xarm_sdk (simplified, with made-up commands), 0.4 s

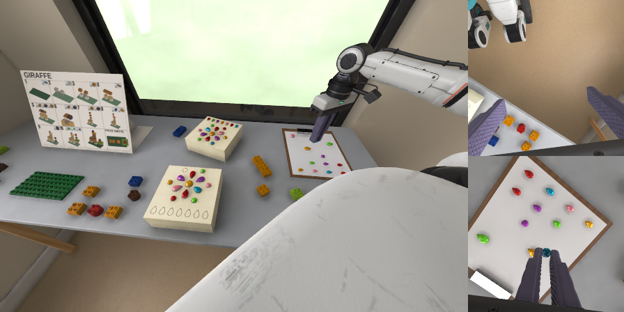R 310 -566 96, 1 -1 -100, 23 97 -1, 13. L 344 290 299, 0 0 -100, 0 100 0, 128. Base. Head -37 46. Camera 134 -49 467, 55 -42 -72, -61 -80 0
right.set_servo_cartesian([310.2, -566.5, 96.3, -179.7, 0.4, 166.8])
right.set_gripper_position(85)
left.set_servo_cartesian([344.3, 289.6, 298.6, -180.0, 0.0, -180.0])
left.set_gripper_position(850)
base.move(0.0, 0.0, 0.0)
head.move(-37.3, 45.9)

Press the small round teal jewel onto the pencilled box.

right.set_servo_cartesian([356.9, -452.8, 114.9, -180.2, 0.2, 166.8])
right.set_gripper_position(0)
left.set_servo_cartesian([344.4, 289.6, 298.2, -180.0, 0.0, -180.0])
base.move(-0.1, 0.0, 0.0)
head.move(-37.2, 45.9)
